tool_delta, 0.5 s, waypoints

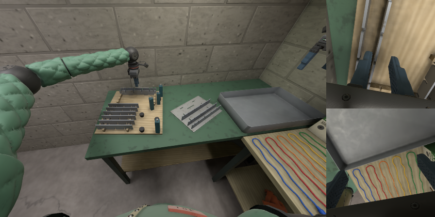R 693 217 501, 0 100 0, 100 0 3, 110. L -196 444 727, 0 100 0, 1 0 -100, 28. Base. Head -2 43. Camera 567, 0 69 72, 100 0 0

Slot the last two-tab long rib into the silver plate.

R500500500500500500500 L493497572500500501500
